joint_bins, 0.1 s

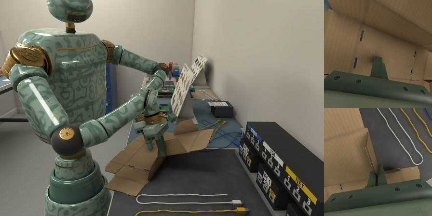R joints 56 23 -58 102 81 -124 105, 513 -104 897, 31 -2 -95, -4 -100 0, 2. L joints 78 29 -112 120 51 -75 133, 398 45 820, 40 -25 -88, -2 -96 27, 0. Torso joints 327. Base. Camera 748 -819 1340, -30 89 -34, 94 33 2

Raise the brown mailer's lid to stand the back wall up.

121 132 123 144 108 131 134 0 128 128 128 128 128 128 128 1 128 128 128 128
